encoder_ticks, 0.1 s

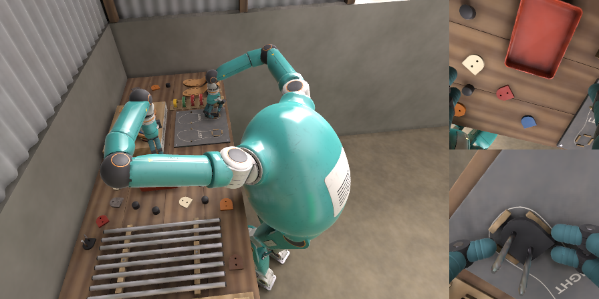R joints 105 71 -92 94 -83 69 138, 541 -264 21, 0 4 -100, 6 100 4, 49, tips 0 -34 131, 12 32 132, -12 32 132. L joints 126 83 -84 115 -68 90 24, 442 234 218, -1 -1 -100, 82 -58 0, 126, tips 0 75 145, 12 -74 147, -12 -74 147. Torso joints 403. Base. Camera -232 679 956, 43 -56 -71, -82 -57 -4
3240,2853,1004,3116,1104,2832,3621,49,0,-34,131,12,32,132,-12,32,132,3479,2996,1096,3357,1269,3077,2316,126,0,75,145,12,-74,147,-12,-74,147,403,0,0,2048

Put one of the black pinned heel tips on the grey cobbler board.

3245,2849,1000,3107,1097,2846,3619,55,0,-36,133,12,36,136,-12,36,136,3479,2996,1096,3357,1269,3077,2316,126,0,75,145,12,-74,147,-12,-74,147,403,0,0,2048
